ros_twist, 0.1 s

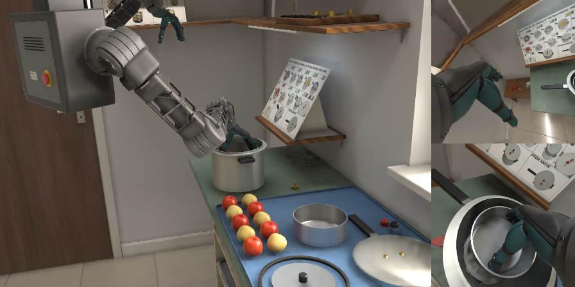R 590 -85 130, -6 16 -98, 96 -25 -10, 96, tips 17 -12 123, 23 122 116, 3 120 123, -14 120 117. L 579 264 562, 0 0 -100, -100 0 0, 96, tips 15 12 123, 21 -106 124, 4 -106 125, -13 -107 122. Base. Camera -531 -1239 687, 63 71 -31, 74 -67 -6

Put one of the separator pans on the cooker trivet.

right_twist: {linear: {x: 0.000, y: -0.001, z: -0.147}, angular: {x: 0.00, y: 0.00, z: 0.00}}
right_gripper: {position: 0.096}
right_thumb: {thumb_x: 0.021, thumb_y: -0.003, thumb_z: -0.003}
right_index: {index_x: 0.000, index_y: 0.000, index_z: 0.000}
right_middle: {middle_x: 0.000, middle_y: 0.000, middle_z: 0.000}
right_ring: {ring_x: -0.008, ring_y: 0.023, ring_z: -0.018}
left_twist: {linear: {x: 0.000, y: 0.000, z: 0.000}, angular: {x: 0.00, y: 0.00, z: 0.00}}
left_gripper: {position: 0.096}
left_thumb: {thumb_x: 0.000, thumb_y: 0.000, thumb_z: 0.000}
left_index: {index_x: 0.000, index_y: 0.000, index_z: 0.000}
left_middle: {middle_x: 0.000, middle_y: 0.000, middle_z: 0.000}
left_ring: {ring_x: 0.000, ring_y: 0.000, ring_z: 0.000}
cmd_vel: {linear: {x: 0.000, y: 0.000}, angular: {z: 0.00}}
